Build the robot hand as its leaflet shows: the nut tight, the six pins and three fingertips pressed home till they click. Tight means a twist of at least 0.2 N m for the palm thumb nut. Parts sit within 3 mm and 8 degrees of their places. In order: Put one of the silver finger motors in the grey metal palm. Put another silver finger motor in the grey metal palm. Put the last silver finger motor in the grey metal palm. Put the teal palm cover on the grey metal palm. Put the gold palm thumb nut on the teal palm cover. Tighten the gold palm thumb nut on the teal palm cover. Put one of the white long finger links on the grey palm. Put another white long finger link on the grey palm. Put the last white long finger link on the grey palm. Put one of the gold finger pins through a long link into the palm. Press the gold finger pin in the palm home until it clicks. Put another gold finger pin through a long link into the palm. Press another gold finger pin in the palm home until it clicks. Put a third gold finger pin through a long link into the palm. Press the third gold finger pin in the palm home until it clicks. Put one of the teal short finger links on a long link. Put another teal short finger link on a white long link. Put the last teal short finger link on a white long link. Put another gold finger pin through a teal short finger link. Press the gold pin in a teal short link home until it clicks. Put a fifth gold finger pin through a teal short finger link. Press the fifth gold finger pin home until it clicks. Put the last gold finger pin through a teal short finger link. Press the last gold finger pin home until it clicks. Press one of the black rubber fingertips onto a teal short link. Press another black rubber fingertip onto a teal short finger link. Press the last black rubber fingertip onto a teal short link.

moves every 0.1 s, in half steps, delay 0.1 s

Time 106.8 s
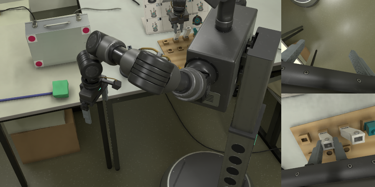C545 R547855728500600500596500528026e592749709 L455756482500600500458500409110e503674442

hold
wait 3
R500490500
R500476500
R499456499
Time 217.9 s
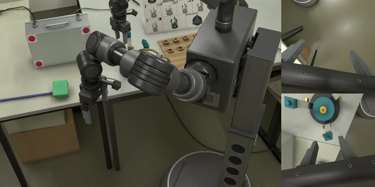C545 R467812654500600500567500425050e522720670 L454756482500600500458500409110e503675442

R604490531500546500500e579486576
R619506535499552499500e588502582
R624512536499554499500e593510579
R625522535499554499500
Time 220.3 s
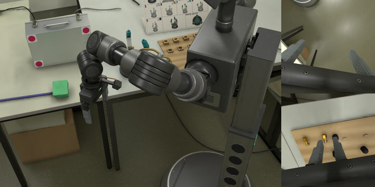C545 R608858679500600500405500468024e649743693 L455756482500600500458500409110e503675442

R510528501e480502512
R503514500
hold
hold
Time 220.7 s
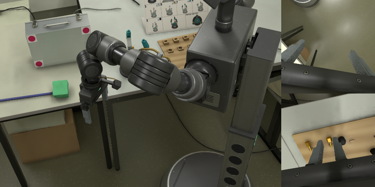C545 R610863680500600500404500471024e646742695 L455756482500600500458500409110e503675442

hold
hold
hold
R499500499
hold
R499500499
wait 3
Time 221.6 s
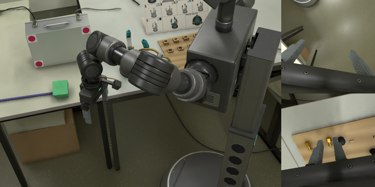C545 R610863680500600500404500471024e645743695 L455756482500600500458500409110e503675442

R500508500
R500520500
R500532500
R500536500
R500530500
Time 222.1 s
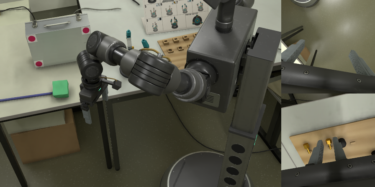C545 R610865680500600500404500471024e642745697 L455756482500600500458500409110e503675442

R500520500
R501510499
hold
hold
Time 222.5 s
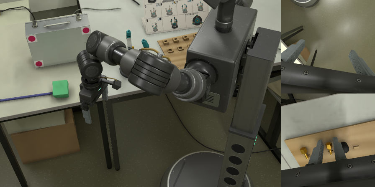C545 R610871680500600500404500471024e638747699 L455756482500600500458500409110e503675442

R500500500500500500476
hold
hold
hold
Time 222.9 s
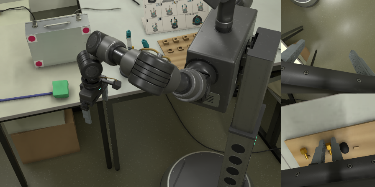C545 R610871679500600500404500471015e638747699 L455756482500600500458500409110e503675442

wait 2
R500488500
R499476499
R497456500
R492440500500498500500e538468481
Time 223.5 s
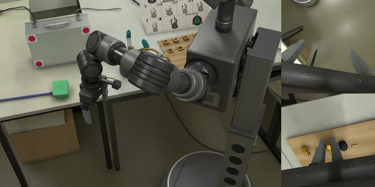C545 R610868679500600500404500471015e640746698 L455756482500600500458500409110e503675442

R475428500500490500500
R452426504500480500500
R424434507501468499500
R401442510500460497500
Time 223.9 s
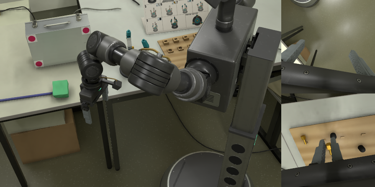C545 R605855680499600500406499465015e646740694 L455756482500600500458500409110e502674441

R384450511500452497500
R377454509500450500500
R373454508500454500500
R373452508500458500500
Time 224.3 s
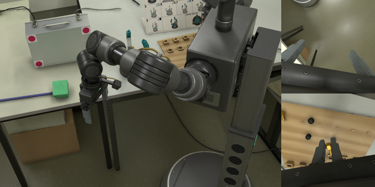C545 R580843682500600500425500434015e632745701 L455756482500600500458500409110e502674441

R374452509500462500500
R374452509500462500500e377498523
R376454508500462500500e374474518
R374452509501460499500e371452509
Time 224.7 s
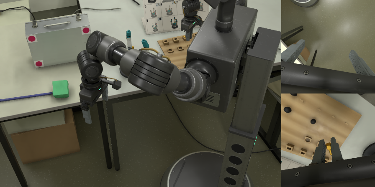C545 R558835684500600499443499418015e609748708 L455756482500600500458500409110e503674442

R377452509500458500500e380434498
R374450509500456500500e381422488
R379452511501456501500e388436478
R377452509501456501500e391436469
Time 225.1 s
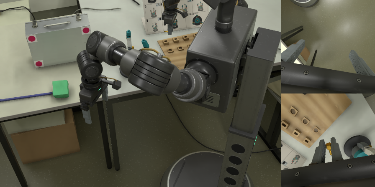C545 R528823686500600500474500403015e584735708 L455756482500600500458500409110e503675442

R378454508500456500500e396444464
R377454509500456500500e397456457
R384460508501460501500e409472456
R395472508500462503500e411482454
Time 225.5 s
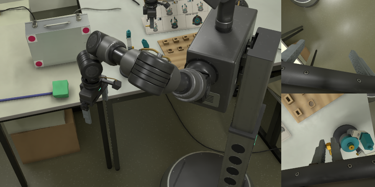C545 R504814689501600500505500400015e561724701 L455756482500600500458500409110e503675442

R418498507500470503500
R442526505501478501500
R469556503
R487576502500496500500
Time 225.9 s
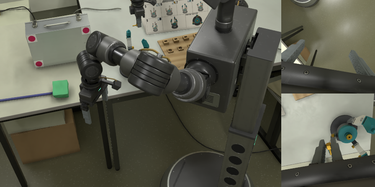C545 R488815690500600500525500403015e546723693 L455756482500600500458500409110e503675442

R499578501
R503568500
R503550500
R503532500
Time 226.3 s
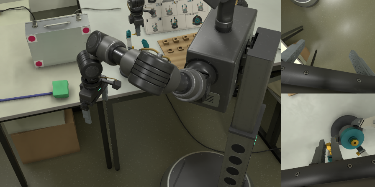C545 R487829690501600500525500403015e542733692 L455756482500600500458500409110e503675442

R501514499
R500504500
hold
hold
hold
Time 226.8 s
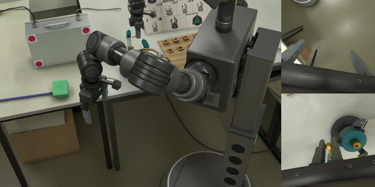C545 R487833690500600500525500403015e542736692 L455756482500600500458500409110e503675442

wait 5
R497500497
R493500496
R491500494500502500500
R490498496
R490498496
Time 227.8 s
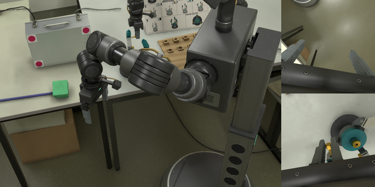C545 R486833689500600500524500403015e541736692 L455756482500600500458500409110e503675442

R491500497
R491500497501500499500
R491498497
R490496496501500496500
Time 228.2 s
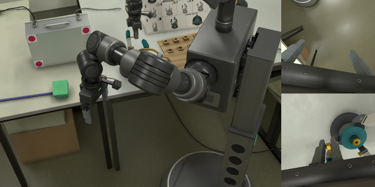C545 R484833689501600501524500403015e539736690 L455756482500600500458500409110e503675442

R490498496501500496500
R489500497
R489500497
R489500497
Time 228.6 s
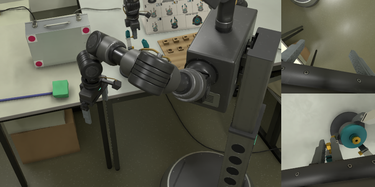C545 R483832688503600501524501403015e535736688 L455756482500600500458500409110e503675442

R490500496
hold
hold
R499500499
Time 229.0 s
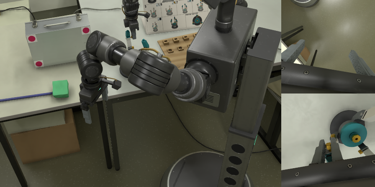C545 R481832688503600502524501403015e534736687 L455756482500600500458500409110e503675442

hold
R500500500499500501500
R503502500497500506500
R504502501497500506540
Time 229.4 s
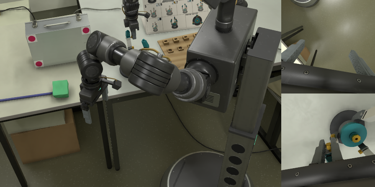C545 R481832688502600501524500403015e534736687 L455756482500600500458500409110e503675442

R506502500499500504540
R503500500499498501540
R500500500500498500540
R500500500500500500540
